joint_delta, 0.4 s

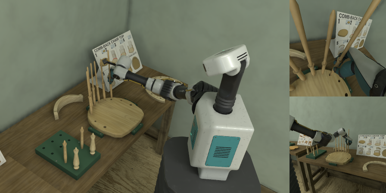R joints 23 52 63 21 -67 70, 447 -717 172, 22 7 -97, 15 -99 -3, 6, tips 15 36 124, 24 56 125, 6 57 125, -10 42 56, -22 42 51. Torso joints 348. Base. Camera 348 838 1244, -6 -80 -60, -99 -1 12

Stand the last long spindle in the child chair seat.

R511491481490511492494t501514496i498493498m500492496r500500500l501499500 B500500500
